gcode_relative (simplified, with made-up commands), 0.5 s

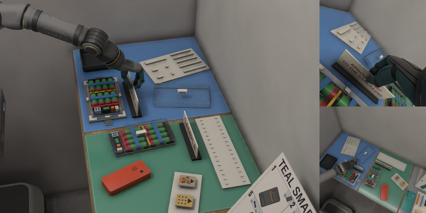R 612 -60 60, 0 0 -100, 100 0 0, 0, tips 13 32 104, 17 44 105, 4 45 105. Base. Camera 435 -1280 1043, 16 74 -66, 98 -21 1

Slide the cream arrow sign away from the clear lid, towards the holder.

G91 G1 X0.0 Y0.0 Z0.0 A0.0 B0.0 C0.0 S9.1
M100 (thumb) -0.6 -10.4 1.8
M100 (index) 0.3 10.1 1.7
M100 (middle) 0.0 8.4 1.1
